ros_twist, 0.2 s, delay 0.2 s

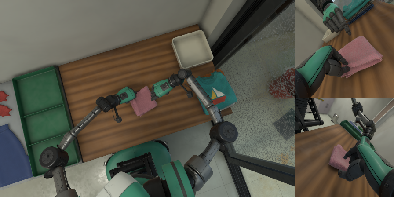R 464 -267 71, -6 27 -96, -16 95 28, 25, tips 15 19 124, 15 75 125, 6 44 74, -10 41 66, -22 39 60. L 509 -139 32, 4 -21 -98, -21 95 -21, 0, tips 15 -37 126, 16 -54 126, 7 -43 74, -10 -40 66, -21 -39 59. Base. Camera 301 -155 1164, 16 -5 -99, -32 -95 0

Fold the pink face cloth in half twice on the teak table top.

right_twist: {linear: {x: 0.000, y: 0.000, z: 0.000}, angular: {x: 0.00, y: 0.00, z: 0.00}}
right_gripper: {position: 0.025}
right_thumb: {thumb_x: 0.000, thumb_y: 0.000, thumb_z: 0.000}
right_index: {index_x: 0.000, index_y: 0.000, index_z: 0.000}
right_middle: {middle_x: 0.000, middle_y: 0.000, middle_z: 0.000}
right_ring: {ring_x: 0.000, ring_y: 0.000, ring_z: 0.000}
right_little: {little_x: 0.000, little_y: 0.000, little_z: 0.000}
left_twist: {linear: {x: 0.006, y: -0.002, z: 0.019}, angular: {x: 0.00, y: 0.00, z: 0.00}}
left_gripper: {position: 0.000}
left_thumb: {thumb_x: 0.000, thumb_y: -0.007, thumb_z: -0.002}
left_index: {index_x: -0.001, index_y: 0.005, index_z: -0.006}
left_middle: {middle_x: 0.000, middle_y: 0.000, middle_z: -0.009}
left_ring: {ring_x: 0.000, ring_y: 0.000, ring_z: -0.006}
left_little: {little_x: 0.000, little_y: -0.005, little_z: -0.006}
cmd_vel: {linear: {x: 0.000, y: 0.000}, angular: {z: 0.00}}
